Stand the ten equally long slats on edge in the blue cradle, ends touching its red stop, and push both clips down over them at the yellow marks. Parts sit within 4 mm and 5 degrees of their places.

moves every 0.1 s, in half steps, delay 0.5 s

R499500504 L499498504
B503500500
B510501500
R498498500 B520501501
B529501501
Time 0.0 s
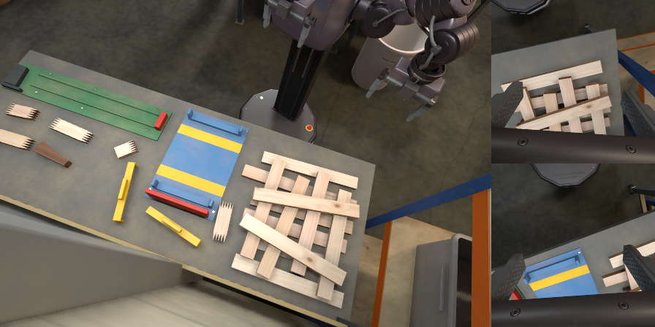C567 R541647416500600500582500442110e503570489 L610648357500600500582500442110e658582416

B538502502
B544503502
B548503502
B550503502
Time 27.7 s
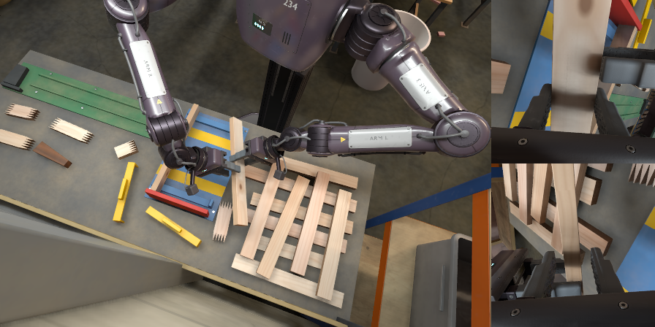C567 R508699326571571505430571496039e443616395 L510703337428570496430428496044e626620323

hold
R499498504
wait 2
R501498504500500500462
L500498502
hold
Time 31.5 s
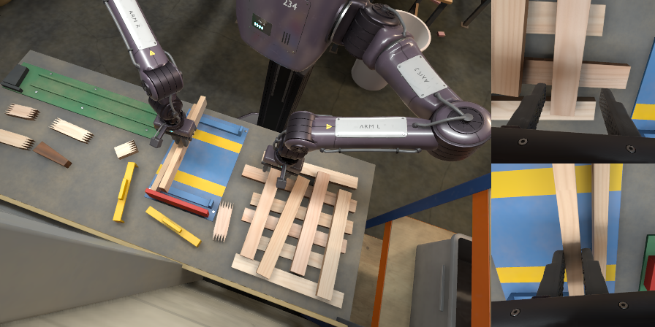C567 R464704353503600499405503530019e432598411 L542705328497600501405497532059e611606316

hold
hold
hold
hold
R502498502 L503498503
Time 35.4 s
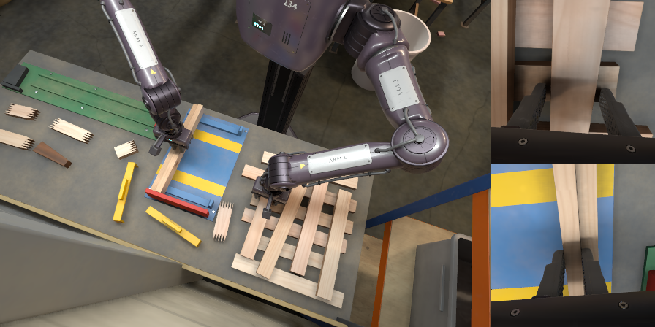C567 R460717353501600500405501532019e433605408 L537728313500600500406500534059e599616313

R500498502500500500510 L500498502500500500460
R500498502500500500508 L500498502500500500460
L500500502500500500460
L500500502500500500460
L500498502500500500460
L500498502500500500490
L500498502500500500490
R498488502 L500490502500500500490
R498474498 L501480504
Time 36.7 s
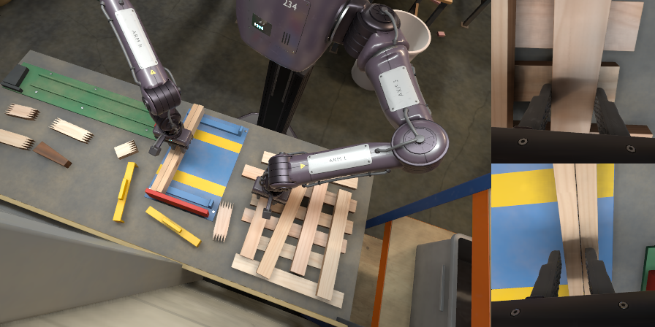C567 R460717353501600500405501532027e433605408 L537728312500600500406500534044e599616313

R583452460487498460500 L454440544512496536500
R596470451484498452500e489528506 L444446555516496548500
R601484448483498450500 L439458560518496554500
R601490448485496450500 L437472560518496554500
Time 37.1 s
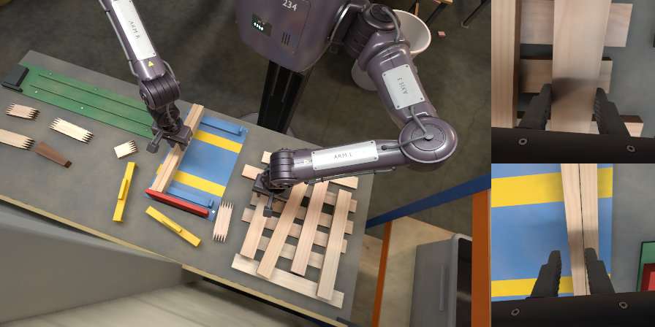C567 R462708351503600499405503531027e432600410 L537721313498600501406498533044e602613313

R594494453486496454500 L443484557517496550500
R581496458487498460500 L451488547513496544500
R565502470489500470500 L465492536509496533500e512512508
R547510482494500481500 L478496523505496522500e503510503
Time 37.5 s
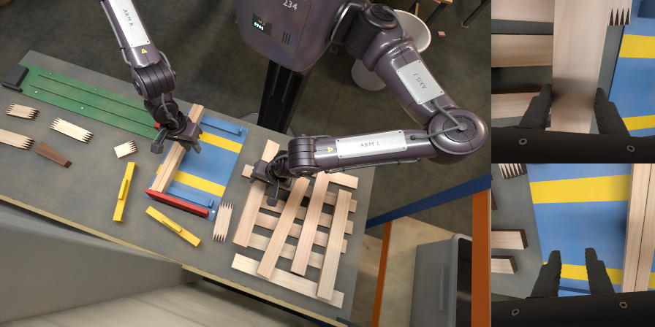C567 R479697342531595491410533528032e430602413 L527708322472595509409470530044e616613318

R531514491496500491500 L488496513e500506500
R520514496 L497498507500500502500
R510510500
R504504501
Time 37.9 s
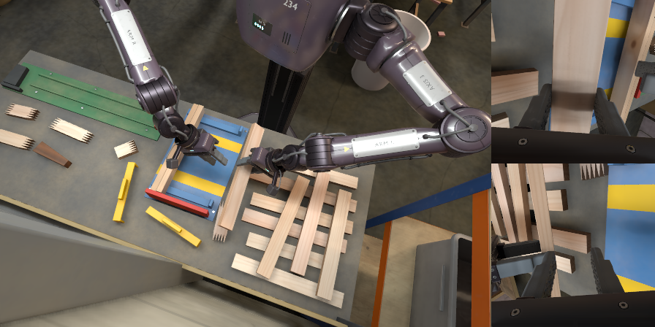C567 R499696331561577483426563521039e430614410 L515704334439577519426436522044e626618323

hold
hold
hold
hold
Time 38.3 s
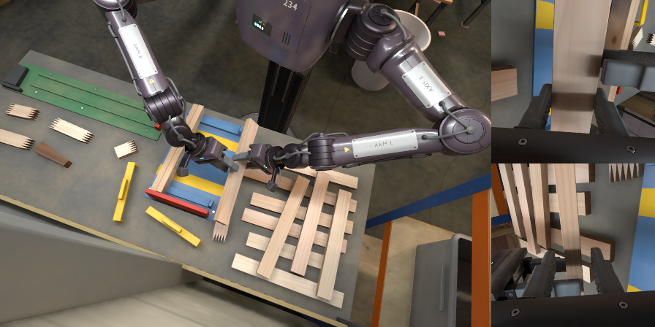C567 R507698328568571481432570519039e432620408 L512703337432570519432429519044e627619324

R499500504
R497500505 L501498504
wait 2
R500498502500500500462
hold
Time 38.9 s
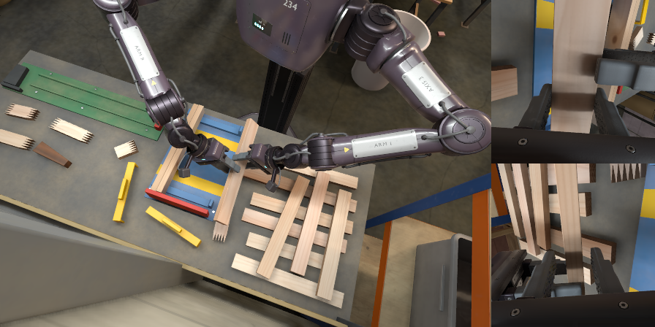C567 R508699328568571481432570519039e433620407 L512703337432571519432429519044e627619324

hold
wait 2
R499500504
L501498504500500500518
hold
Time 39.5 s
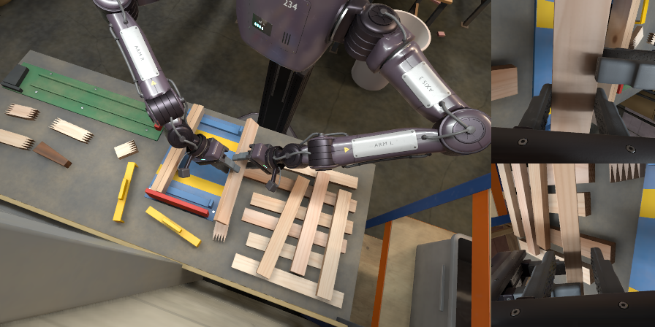C567 R508699328568571481432570519039e433620407 L512703337432571519432429519044e627619324

L500498502
hold
hold
L503496503
L507492503
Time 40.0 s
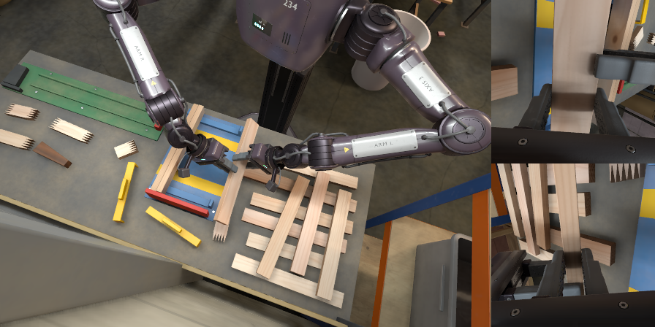C567 R508699328568571481432570519019e433620407 L512703337432571519432429519044e627619324

R493498508500500502500 L520488496499500496500
R483500514502500508500 L536484486496502491500
R463502526506502519500 L561486477494506481500
R443506539509502531500 L583492466491508469497
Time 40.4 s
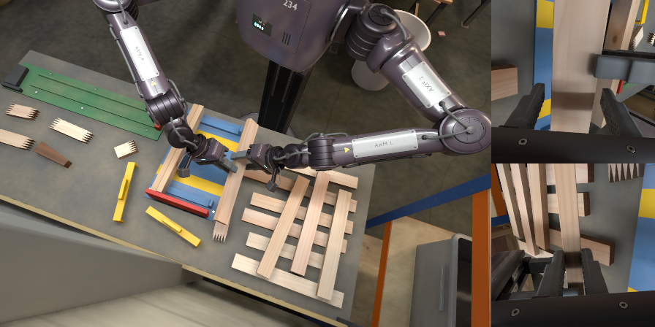C567 R507700328568571481431570519018e433620407 L512703337432570519432429519062e627619324

R423510549513502540500e495444505 L597502455485510458500
R408510558514504548500e504434501 L606512449483510450500
R401510562515504552500e506442501 L609516446481512447500
R401510562517504552500e513452493 L607518447479512447500
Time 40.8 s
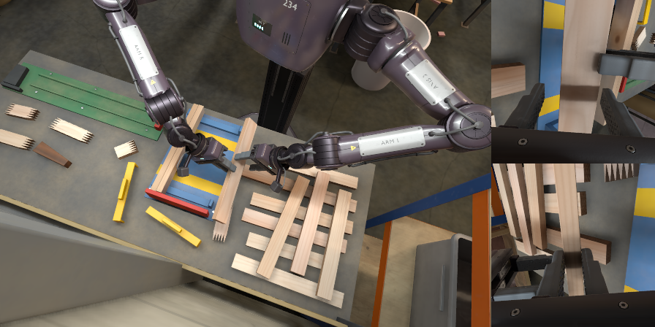C567 R506700328566572481430569520018e432619408 L516701335433572519431431519062e631618326

R412508558516502546500 L596516451480510453500
R428502546512502538500 L577512459483508461500
R452502533510502527500 L554508474488506472500
R474500520505502515500 L530504486492504483500
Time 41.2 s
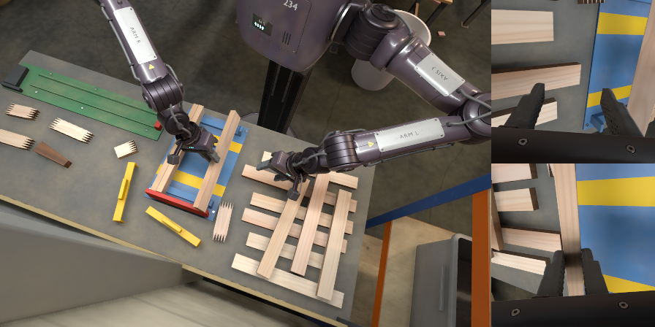C567 R490702339541590487413543526018e431608410 L537701325459590515415456530062e635614329

R488498511 L511500496
R497498505500500502500 L502498502
hold
hold
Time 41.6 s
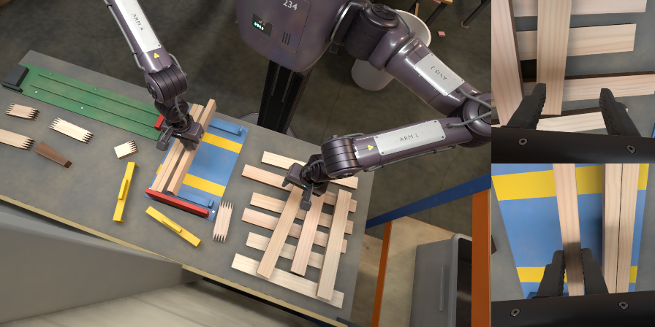C567 R471704350507600497405508531018e433599410 L558705314492600504409491541059e632613327

hold
hold
R501502504 L497504497
R501506504500498500500 L491510488e477494487
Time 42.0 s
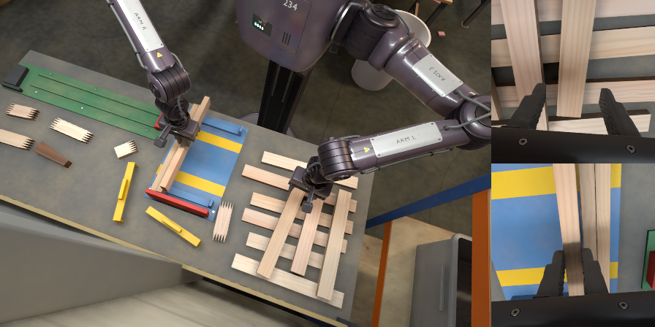C567 R467704353500600499405500532018e434598409 L562705312499600501410499543059e630612326

R501510504 L484520471
R501516504 L477530458
R500522502 L476542454498500498500
R498526502 L478548456
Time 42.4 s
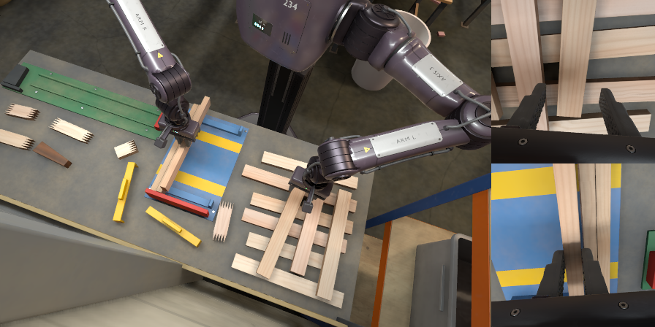C567 R467704353500600500405500532018e434598409 L562705312500600500410499543059e630612326

R497528505 L483552467
R497526505 L490550482
R495522503 L497542495
R490518502 L500534500
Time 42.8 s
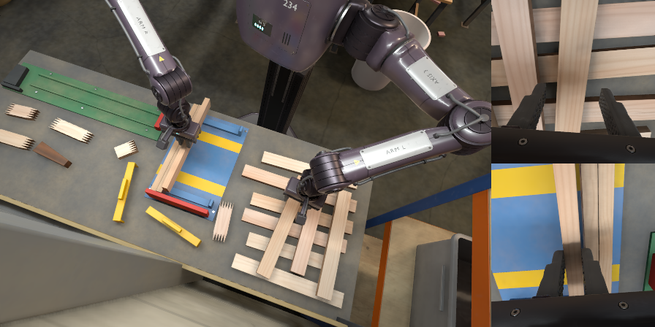C567 R467708353500600500405500531018e434599408 L558712304500600501410500543059e625612322

R489512498 L500522502
R491508496 L498512502
R495504495
R495500497 L501500504
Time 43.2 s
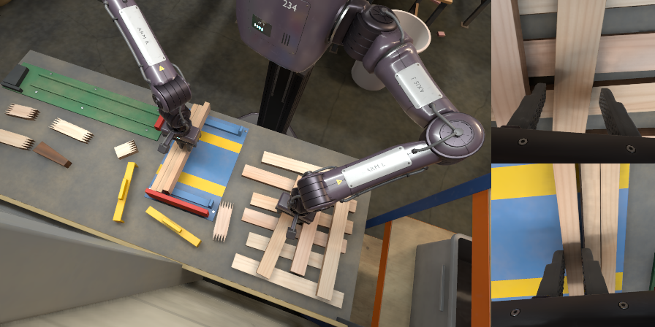C567 R467714353500600500405500531018e434603407 L555722298501600500410501543059e616615318

R496500499
hold
hold
R498500502500500500510 L498498502500500500460
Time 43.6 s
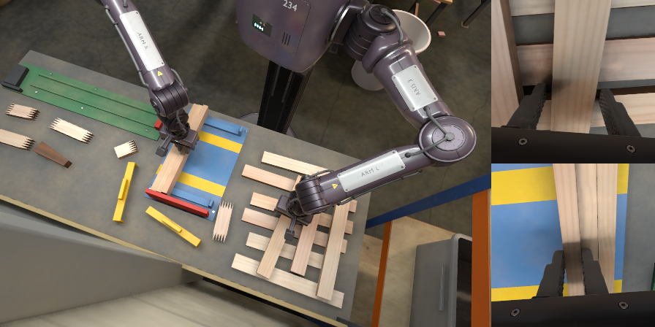C567 R465717352500600500405500532018e434605406 L555728297500600500410500543059e614617317

R498500502500500500508 L498498502500500500460
L498498502500500500460
hold
L500498502500500500460
L500498502500500500490
R498498502 L500496502500500500490
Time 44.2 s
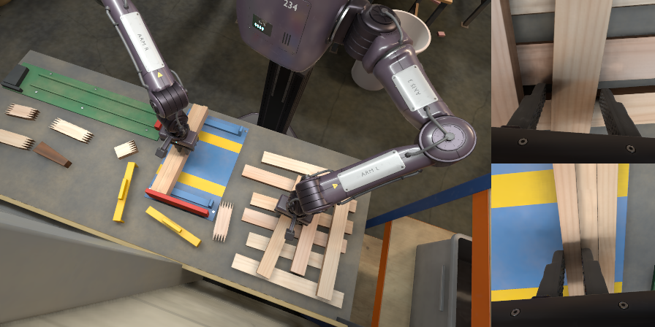C567 R465717351500600500405500532018e434606405 L555728298500600500410500543059e614618317

R498490502 L500490502500500500490
R500478502 L499480504
R506456501499498496500e499472506 L497464507
R512440499498498492500 L492450510501500504500
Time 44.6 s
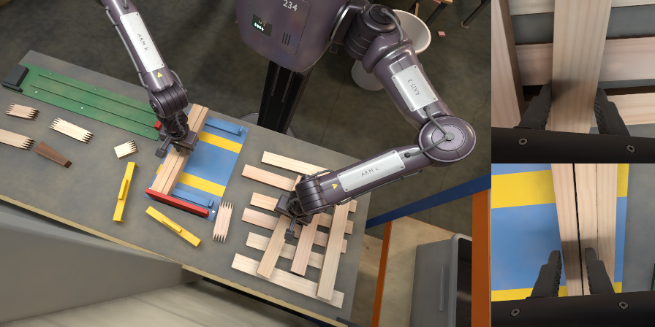C567 R465717351500600500405500532026e434606405 L555728297500600500410500543044e614618317

R526432488495500487500 L476440523504498511500
R544436478491500477512 L460438541508496519500
R561450469489498468500 L439438560512494528500
R572468462487496460500 L422446576516492537500
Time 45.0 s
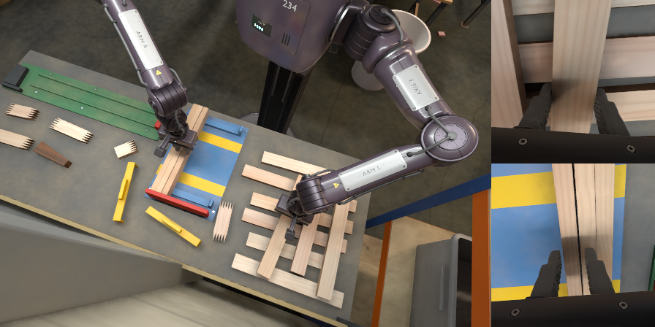C567 R465714351501600500405501531026e434604406 L555725298500600500410500543044e615617317

R577484459487496456500 L413460582517490543500e530504516
R579492459487498456500 L410472585518490545500
R579494459487498456500 L408482585518490545500
R573494460487498458500 L411488582515490544500
